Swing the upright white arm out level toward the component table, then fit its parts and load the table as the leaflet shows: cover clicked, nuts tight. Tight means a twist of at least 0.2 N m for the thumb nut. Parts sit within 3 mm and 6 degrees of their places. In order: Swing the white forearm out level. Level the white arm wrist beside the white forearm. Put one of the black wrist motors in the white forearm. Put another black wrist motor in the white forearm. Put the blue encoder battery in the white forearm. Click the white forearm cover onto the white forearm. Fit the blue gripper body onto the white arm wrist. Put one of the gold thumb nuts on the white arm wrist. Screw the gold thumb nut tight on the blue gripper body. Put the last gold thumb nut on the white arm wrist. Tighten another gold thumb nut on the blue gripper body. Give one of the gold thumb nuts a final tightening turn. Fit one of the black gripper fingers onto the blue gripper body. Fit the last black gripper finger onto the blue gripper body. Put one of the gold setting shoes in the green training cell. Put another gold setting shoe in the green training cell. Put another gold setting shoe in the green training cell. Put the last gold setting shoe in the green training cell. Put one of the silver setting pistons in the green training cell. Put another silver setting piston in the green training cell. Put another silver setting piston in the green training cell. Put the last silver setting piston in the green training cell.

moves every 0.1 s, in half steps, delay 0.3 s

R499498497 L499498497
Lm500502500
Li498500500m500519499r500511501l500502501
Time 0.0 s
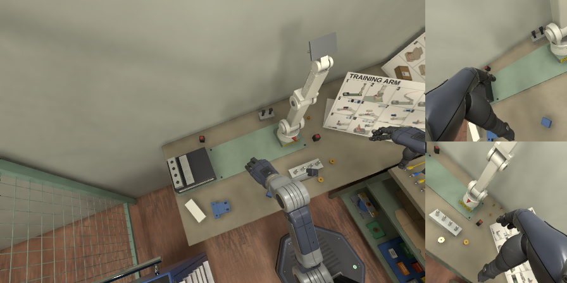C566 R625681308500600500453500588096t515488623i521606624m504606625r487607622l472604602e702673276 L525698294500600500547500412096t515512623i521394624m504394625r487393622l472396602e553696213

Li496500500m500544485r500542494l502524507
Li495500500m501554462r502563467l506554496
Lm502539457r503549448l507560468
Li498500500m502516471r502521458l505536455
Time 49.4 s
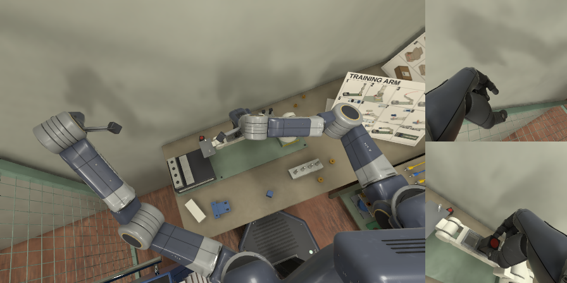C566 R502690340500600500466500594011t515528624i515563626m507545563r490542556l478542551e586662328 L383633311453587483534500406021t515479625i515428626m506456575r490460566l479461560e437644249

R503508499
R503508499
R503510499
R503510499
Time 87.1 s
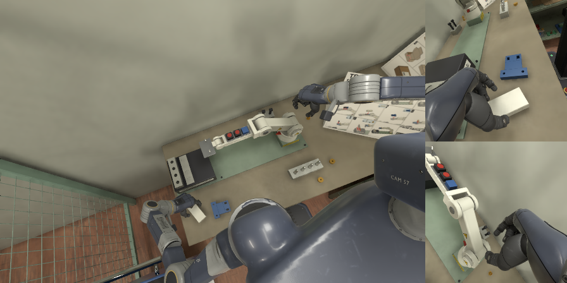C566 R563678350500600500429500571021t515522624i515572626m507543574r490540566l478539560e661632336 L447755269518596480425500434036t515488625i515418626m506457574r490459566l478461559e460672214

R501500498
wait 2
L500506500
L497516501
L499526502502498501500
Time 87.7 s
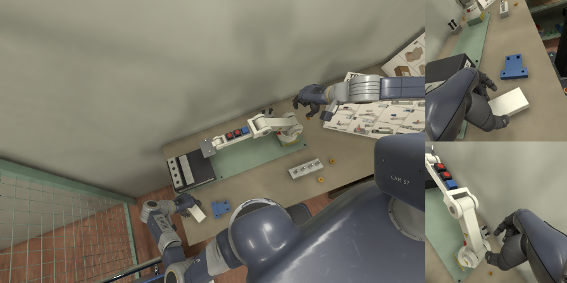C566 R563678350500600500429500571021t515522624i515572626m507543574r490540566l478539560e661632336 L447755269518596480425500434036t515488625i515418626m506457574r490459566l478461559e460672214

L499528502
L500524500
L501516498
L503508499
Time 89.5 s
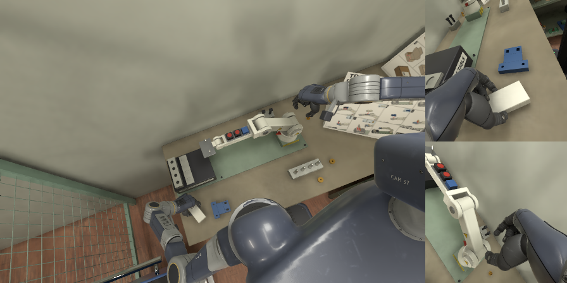C566 R563678350500600500429500571021t515522624i515572626m507543574r490540566l478539560e661632336 L446763270517597481425500433023t515480625i516428626m506457572r490459564l479461558e461675218

Lt506464488i506535487m500500497r500500497l500500498
hold
Lm500500497r500499497l500499498
L503494499
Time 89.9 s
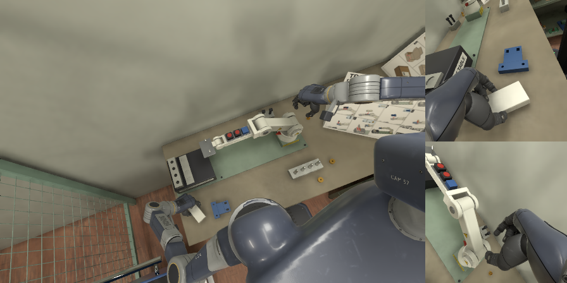C566 R563678350500600500429500571021t515522624i515572626m507543574r490540566l478539560e661632336 L446763270517597481426500433023t515480624i514428625m507457568r490459561l479460555e461675218

L504482502498500499500i500536486m500499497r500499498l500499498
L507462510495496496500
L512438523492492492500t507464488r499499499l500499498e484480491
L515418535490490489500e478472495
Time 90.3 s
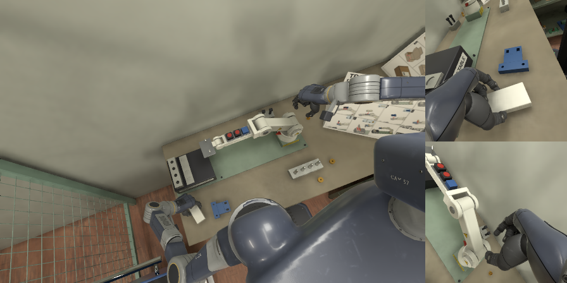C566 R563678350500600500429500571021t515522624i515572626m507543574r490540566l478539560e661632336 L446762270518597481426500433022t514480624i520428626m507457565r490458558l478459553e461675218

L521408542486488487500e477474503
L523404547485486485500t503463487i506534487m500499500r500499499e477474507
L525402548486484483500e475476511
L525402548488484484500e477476512
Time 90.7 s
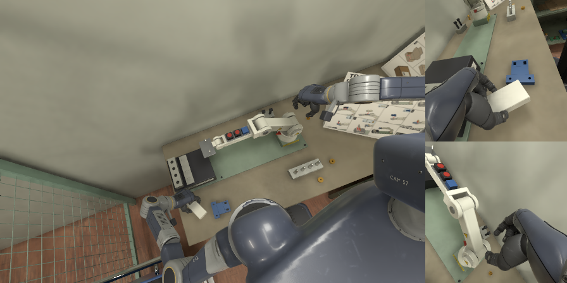C566 R563678350500600500429500571021t515522624i515572626m507543574r490540566l478539560e661632336 L449747276525594476430500429023t518480625i514428625m507456563r490458556l478458551e457670217

L525404546489484486500e481478509
L529406548494480493500t501464487i506535487e487480501
L534410552500476500500e495482487
L538410552504474506500e499484482
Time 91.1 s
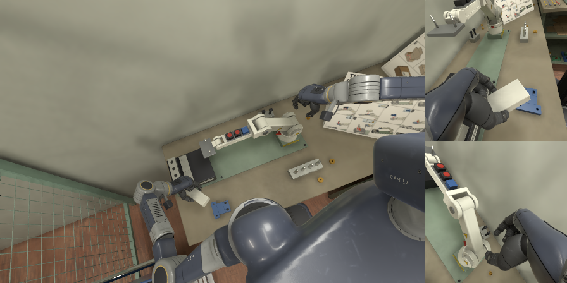C566 R563678350500600500429500571021t515522624i515572626m507543574r490540566l478539560e661632336 L454729285537588470437500422024t518480624i514428625m507455563r490457556l478458551e453666218

L540412553507472510500e498484484
L542416554508470512500e495480487
L547420556507468514500
L561430555507468514500
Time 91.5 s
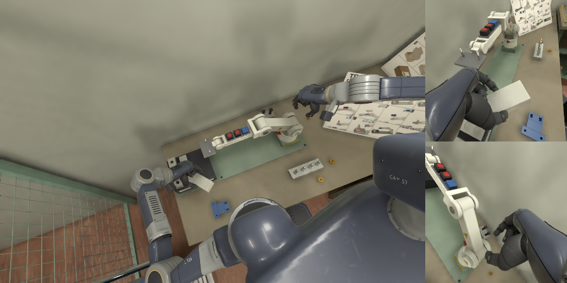C566 R563678350500600500429500571021t515522624i515572626m507543574r490540566l478539560e661632336 L462706298542588477453499412024t516480624i518428626m507455563r490457556l478458550e451660215

L572444554505468513500
L577458554503466512500
L574472555501464512500e468468547
L570484555501462507500
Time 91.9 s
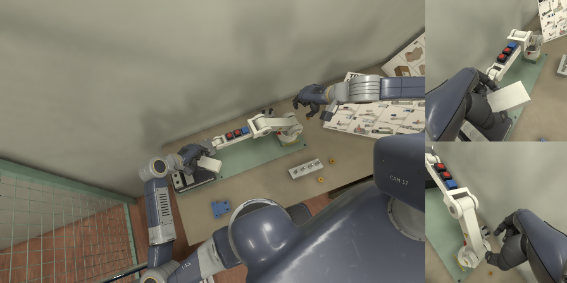C566 R563678350500600500429500571021t515522624i515572626m507543574r490540566l478539560e661632336 L471692310536593489472500404024t515480624i518428626m507455563r490457556l478458550e449657215

L560492557500462504500t505464488
L556496557500462504500
L553498558500462504500
L549504552501464503500
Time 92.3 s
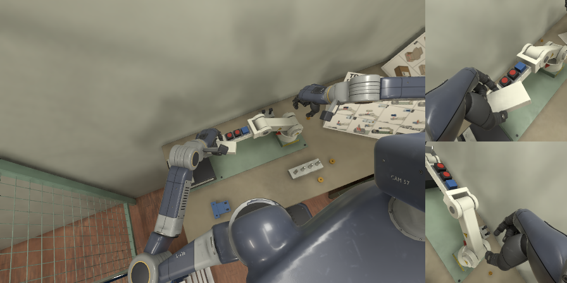C566 R563678350500600500429500571021t515522624i515572626m507543574r490540566l478539560e661632336 L487685322529596499498499400024t515480624i518428626m507455563r490457556l478458550e443651225

L540512544502470501500
L529518528502480501500
L514518513501490503500
L504514502e502502510
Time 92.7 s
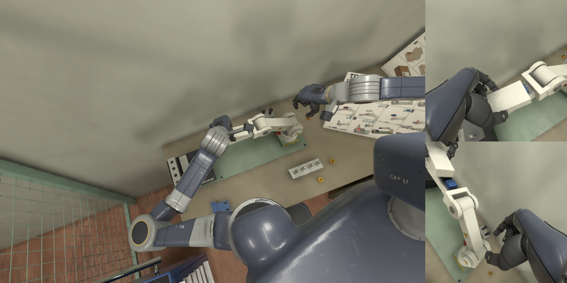C566 R563678350500600500429500571021t515522624i515572626m507543574r490540566l478539560e661632336 L499686337526596507527500404024t516480624i518428626m507455563r490457556l478458550e441654252

hold
hold
Lt505464487
hold
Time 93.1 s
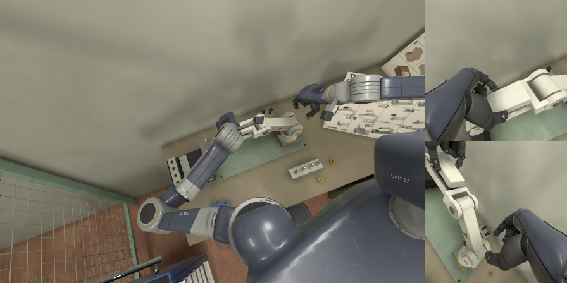C566 R563678350500600500429500571021t515522624i515572626m507543574r490540566l478539560e661632336 L502689340524597509534500406024t516480624i518428626m507455563r490457556l478458550e442655255

L501500498499498502500
L497500497498494504500
L497502497498494504500
L499506497499496502500
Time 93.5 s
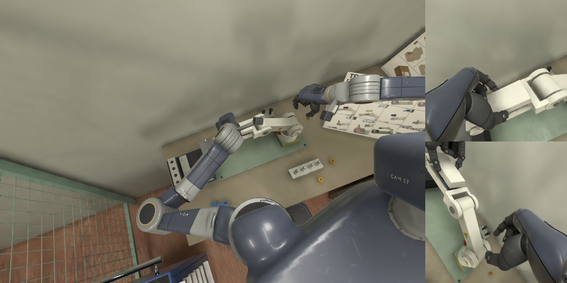C566 R563678350500600500429500571021t515522624i515572626m507543574r490540566l478539560e661632336 L501689340524597509534500406024t517480624i518428626m507455563r490457556l478458550e442655255

L499510497
L499510497
L501508498
L501508498
